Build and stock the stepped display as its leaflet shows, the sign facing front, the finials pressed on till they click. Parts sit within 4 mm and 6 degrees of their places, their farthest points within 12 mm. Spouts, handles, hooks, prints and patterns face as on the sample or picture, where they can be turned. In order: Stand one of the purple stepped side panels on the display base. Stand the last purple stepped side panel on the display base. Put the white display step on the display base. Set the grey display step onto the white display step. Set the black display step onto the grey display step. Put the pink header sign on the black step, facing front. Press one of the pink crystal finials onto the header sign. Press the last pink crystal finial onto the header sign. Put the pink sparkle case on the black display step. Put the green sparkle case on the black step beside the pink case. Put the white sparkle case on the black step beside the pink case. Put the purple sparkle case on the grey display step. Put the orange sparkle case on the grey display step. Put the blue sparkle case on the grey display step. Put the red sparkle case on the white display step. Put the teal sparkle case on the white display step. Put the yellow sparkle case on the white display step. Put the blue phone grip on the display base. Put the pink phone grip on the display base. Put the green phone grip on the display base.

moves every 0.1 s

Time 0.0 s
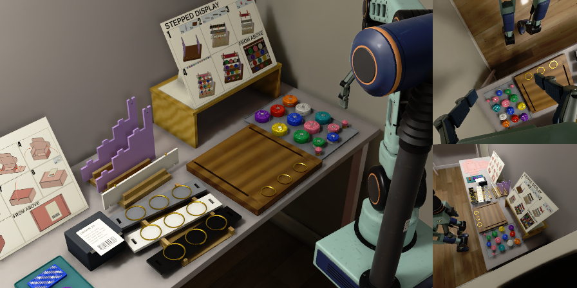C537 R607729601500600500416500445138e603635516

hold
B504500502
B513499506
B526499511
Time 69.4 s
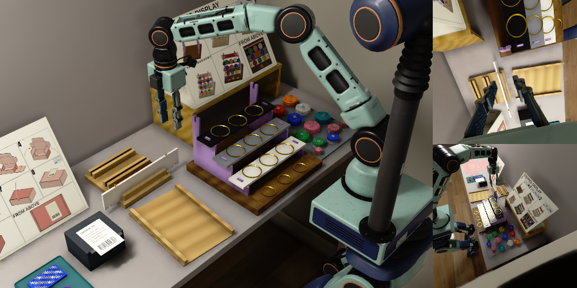C537 R465745600501600500572499430045e549662580

R457522477500499501500
R459527478
R464530480
R474533486
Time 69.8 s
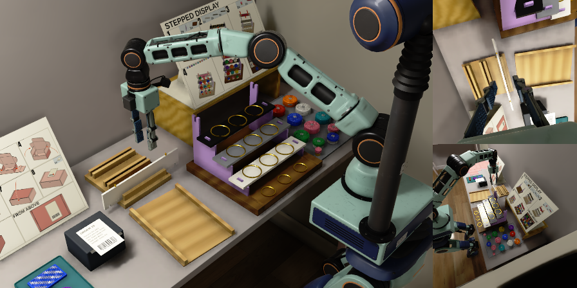C537 R447757591501600499572499431045e533678576

R483534492
R492528496500499501500
R497518498
R500509500
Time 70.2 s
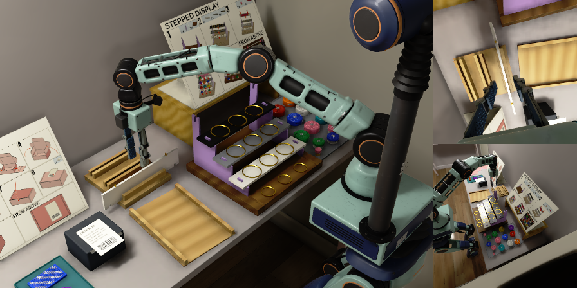C537 R443769588501600499573499431045e528685574

hold
hold
hold
hold
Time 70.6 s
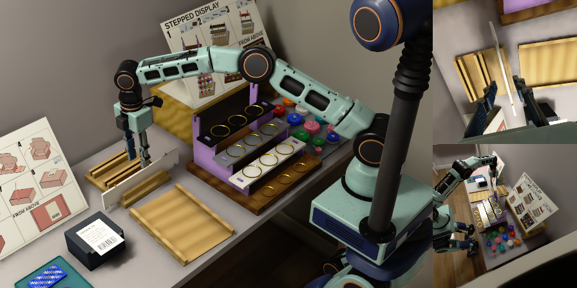C537 R443769588500600499573500431045e528685575

R502509501501501500483
R504519502501502500500
R504527502
R502529502
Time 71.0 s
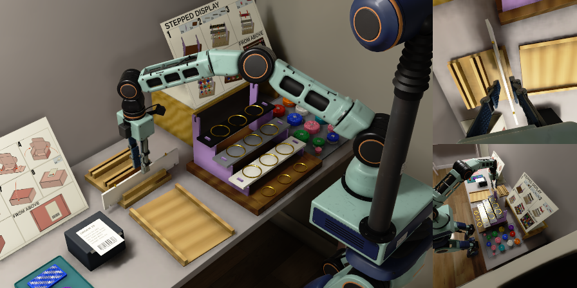C537 R444778589500600500571500430028e528686576

R501525501
R500517500
R500509500
hold
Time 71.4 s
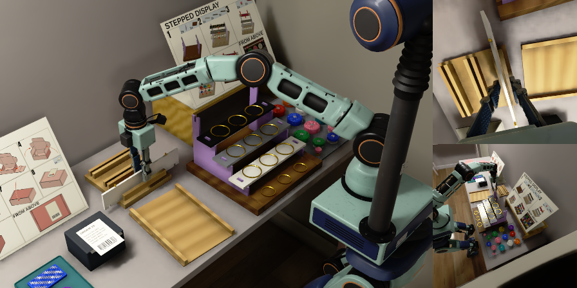C537 R444785589500600500571500430028e527689576

hold
R500499500500500500472
hold
hold
hold
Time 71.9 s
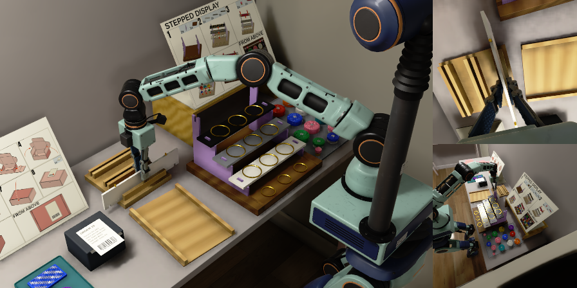C537 R444785589500600500571500430007e527689576

hold
hold
hold
hold
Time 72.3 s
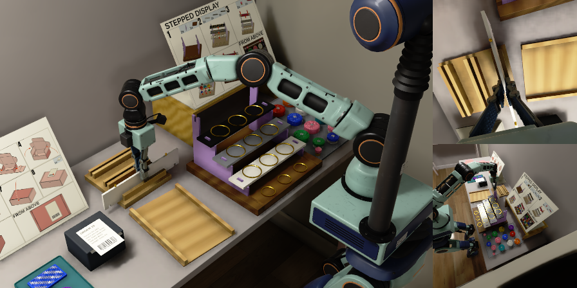C537 R444785589500600500571500430005e527689576

hold
hold
R500491500
R500482500
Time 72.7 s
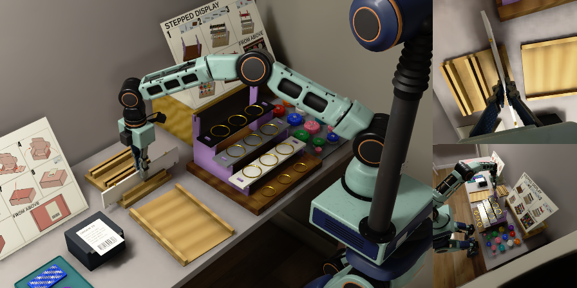C537 R444782589500600500571500430005e527689576

R500476500
R500473500
R500463500
R500455500500500500500
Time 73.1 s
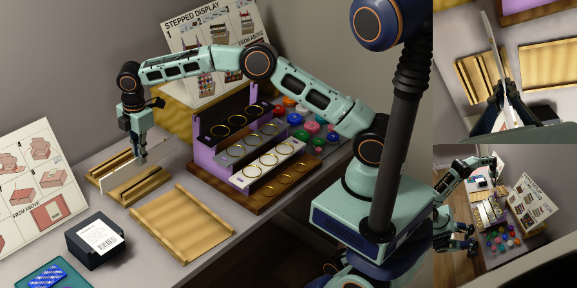C537 R444768589500600500571500430005e529684575

R499449499
R500446499
R502446499500502500500
R505448499500504500500
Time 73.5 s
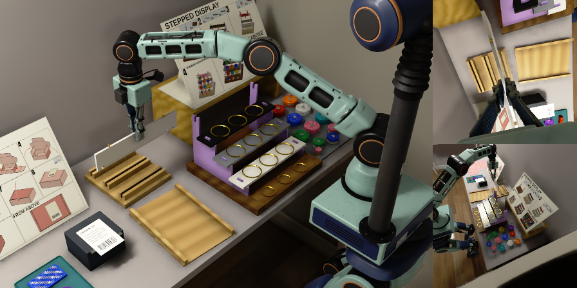C537 R445745589499600500570501429005e531678572

R512451498500509500500
R518458496500514499500
R523467496500517499500
R524477495500518500500
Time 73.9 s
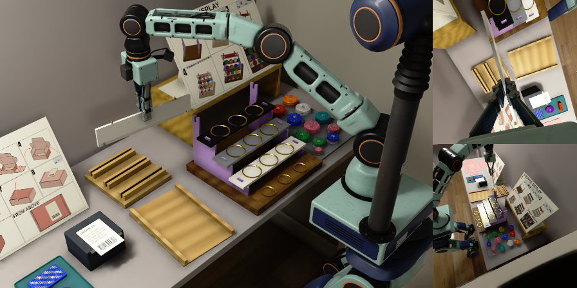C537 R453728587500600501553501415005e537668570

R525485496500519500500e526472502
R525489495499519500500
R524494495499518500500
R524496495500518499500
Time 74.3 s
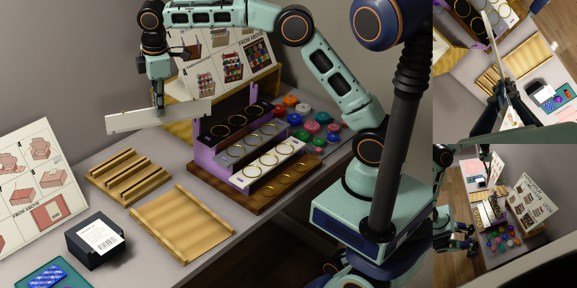C537 R463724585499600500527501404005e549656569

R524498495500519499500
R524499496499519500500
R524500495499518500500
R524501496500518500500
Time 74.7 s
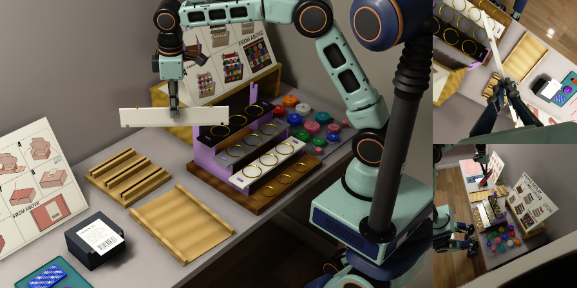C537 R474724582499600500499500400005e559648566

R524502497500519499500
R523502497500519499500
R521502499500519500500
R520502499499518500500
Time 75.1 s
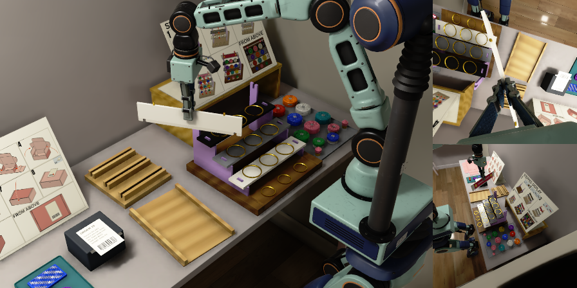C537 R483725581499600500470500404005e568642562

R519502502499518500500
R518503503500518499500
R517502504500518499500
R517502505500518500500
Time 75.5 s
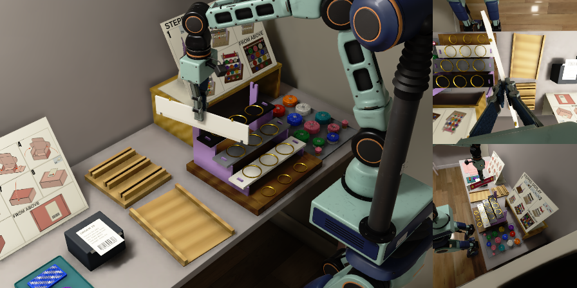C537 R491726582500600500445500416005e574639559

R516502507500519500500
R514502508500519500500
R513503510500518499500
R512502511500518500500
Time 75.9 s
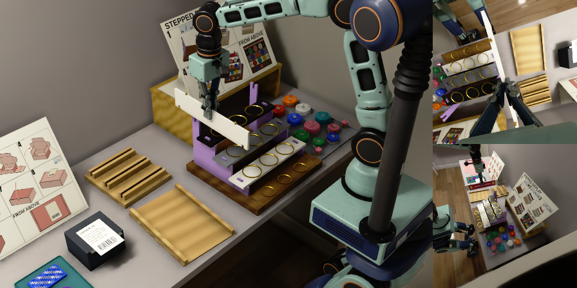C537 R498727586500600500424500435005e578638557

R512502512500518500500
R511502513500518500500
R509502515500518500500
R508502516500519500500
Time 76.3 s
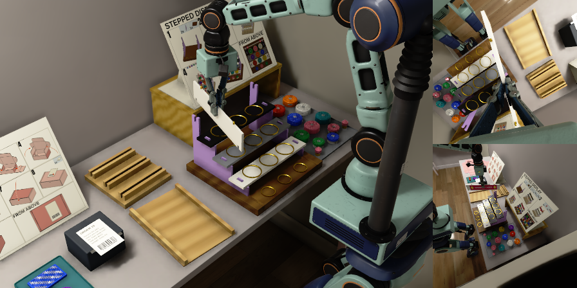C537 R502729592499600500409499459005e580637557

R507502518500519500500
R506503519500518500500
R505503520501518500500
R504502521501518500500
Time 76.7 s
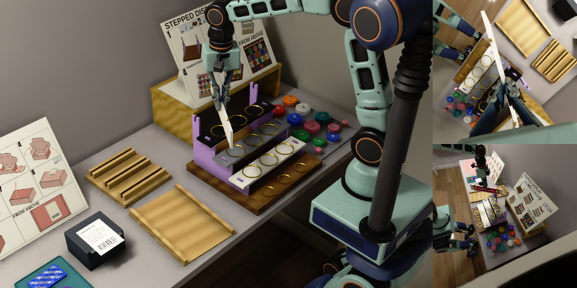C537 R505730600499600500401500486005e580637558

R504502523500519500500
R503503524500519500500
R502502524501518500500
R502502525501518500500
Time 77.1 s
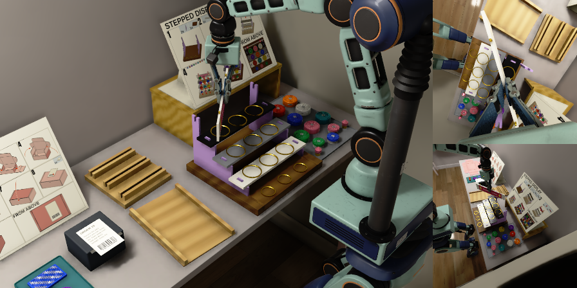C537 R506731611500600501401500514005e578639562

R502503525500518500500
R502503525500519500500
R503502525501519500500
R503502524501518501500
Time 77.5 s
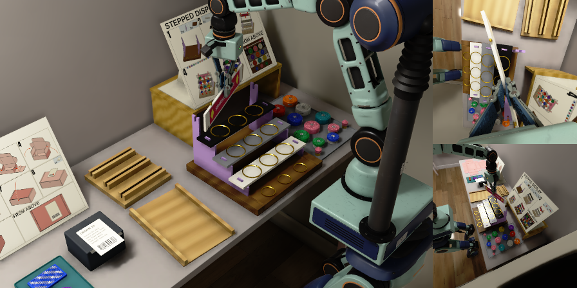C537 R508732620500600501408500539005e574641566

R502502524500518501500
R502502524500518500500
R502502522501517500500
R501502519501514500500
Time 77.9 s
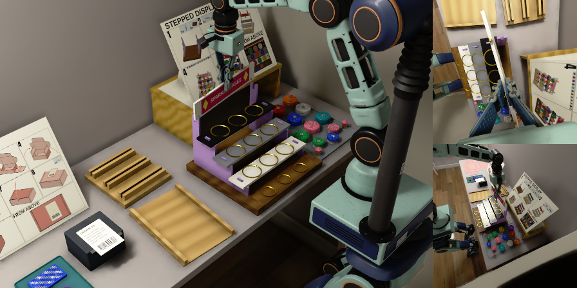C537 R509733631500600501422499562005e571643570

R501501514500510500500
R501501509500507500500
R501500504
hold
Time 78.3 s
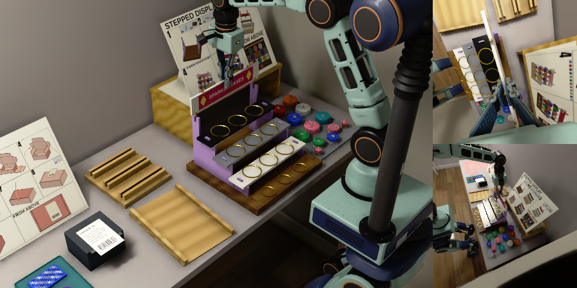C537 R509734635500600501429499571005e570645573

hold
R500501500
R500503500499501500500
R501505500499501501500
R501505500
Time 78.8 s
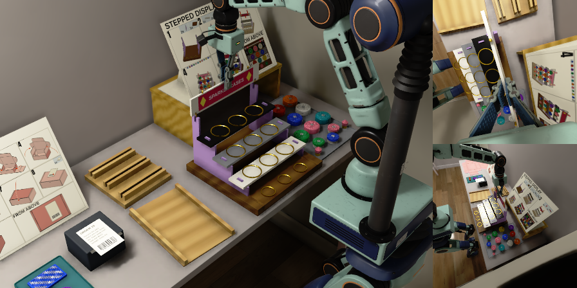C537 R509735635499600500430499571005e570645573

R500505500
R500505500
R500505499
R500505499
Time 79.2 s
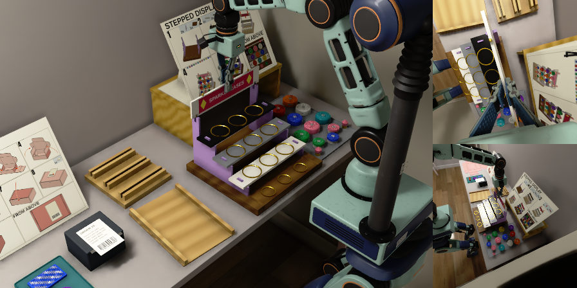C537 R509737635499600500430499571005e570645573

R500505500
R500505501
R500504500
R500504500
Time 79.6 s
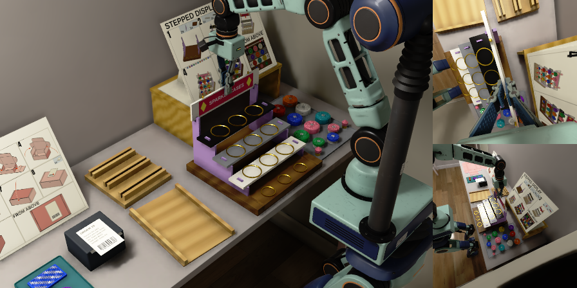C537 R509740635499600500430499571005e569646574

R500505500
R500505500
R500505500
R500505500
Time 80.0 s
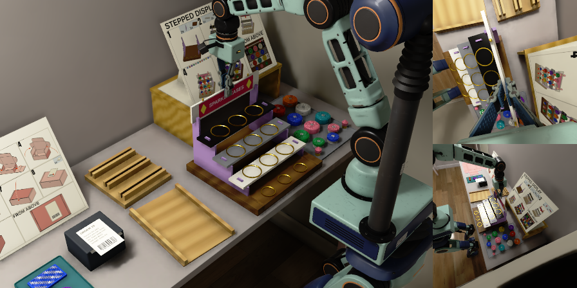C537 R509742635499600500430499571005e569646574

R500505500
R500505500
R500505500
R500504500
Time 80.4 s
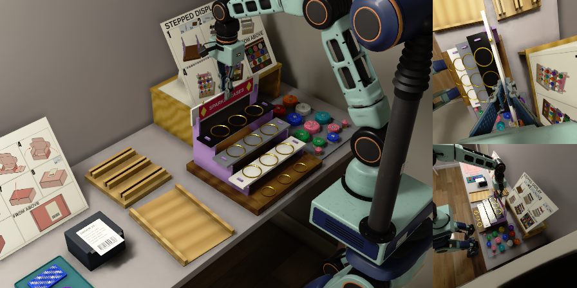C537 R509744635499600500430499571005e568646574

R500500500
hold
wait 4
R500500500500500500520
hold
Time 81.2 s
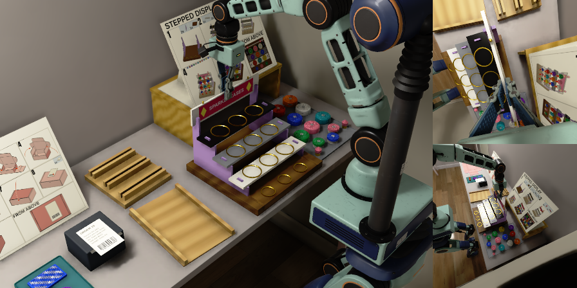C537 R509744635499600500430499571005e568646574

hold
hold
hold
hold
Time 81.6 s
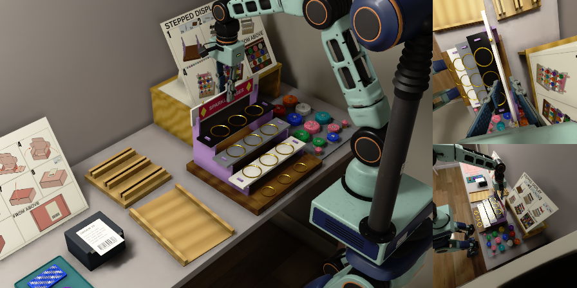C537 R509744635499600500430499571026e568646574

R500492500
R500483500499500500508
R500479500
R501479500
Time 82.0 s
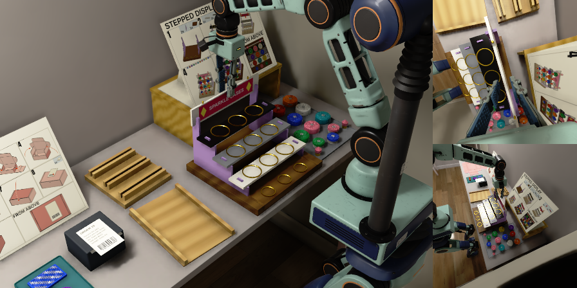C537 R509738635499600499430500571034e569646574

R503477500500499500500
R507477499500498500500
R516486499500497500500
R524498499500495500500
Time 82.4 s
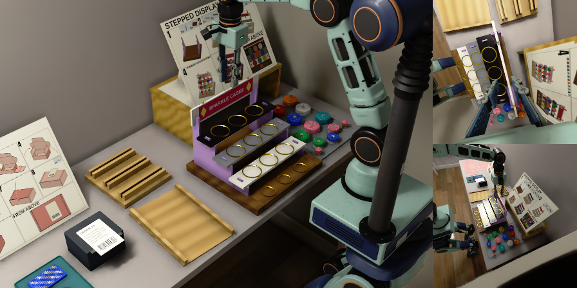C537 R513730635499600500428499569034e573643571

R533512498500493499500
R539521498500492499500
R543525498500491500500
R545526497500490500500
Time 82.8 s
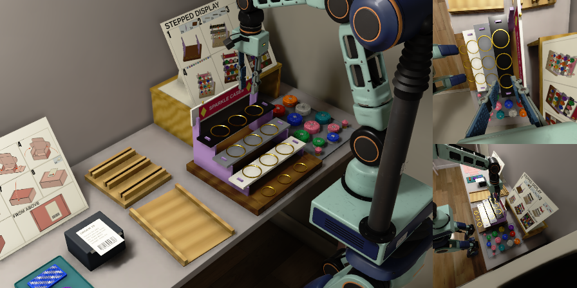C537 R529737633499600500420499560034e581639567

R545526497500490500500
R544527497500491499500
R544526497500491499500
R544526498500491499500
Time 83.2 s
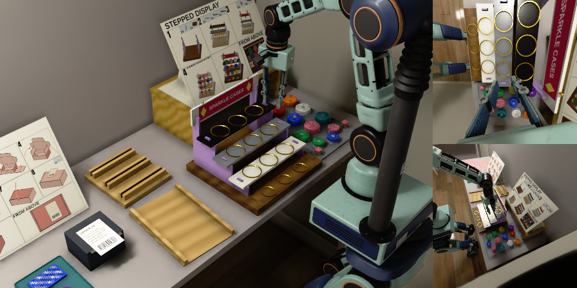C537 R549749632499600500412500548034e588637565

R545526498500491500500
R545527497500490499500
R544526497501490499500
R544527498501491499500
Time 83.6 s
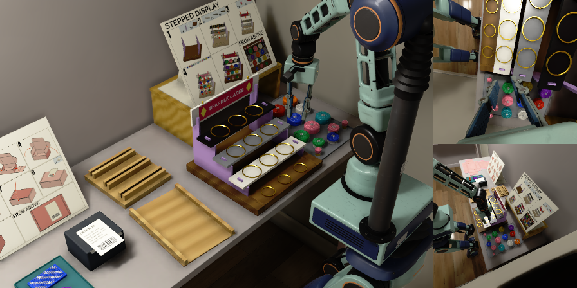C537 R568761630500600500406500534034e592636565

R542530498500491499500
R537533498500492499500
R526535498500495499500
R516533499500497499500
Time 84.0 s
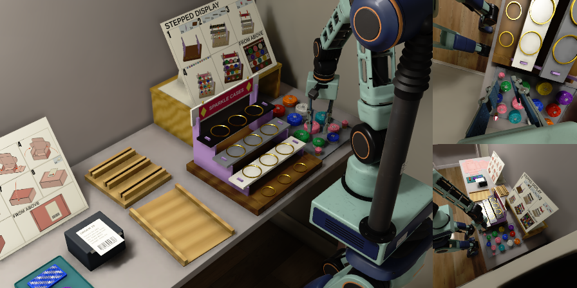C537 R584775629500600500403500524034e593638572

R508527500500498500500
R503518500501499500500
R501508500
R499502500
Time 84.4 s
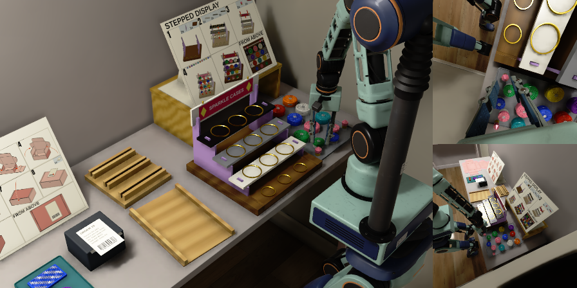C537 R586784629500600500402500522034e592641579

hold
hold
R500507499
R500514498
